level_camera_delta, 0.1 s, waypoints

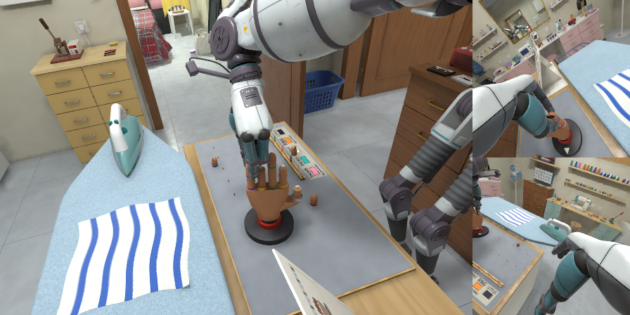R -27 305 1045, 12 97 -23, -89 0 -45, 119, tips 21 -14 152, 30 130 154, 6 130 154. L -4 375 472, -1 100 -4, -28 3 96, 6, tips 22 -39 153, 24 -74 155, 9 -56 79. Camera 573, -6 60 80, 100 10 0

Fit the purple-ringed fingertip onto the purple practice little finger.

R500501499t500500500i500500500m500500500 L500500500500500500505t500505500i499495500m500501501
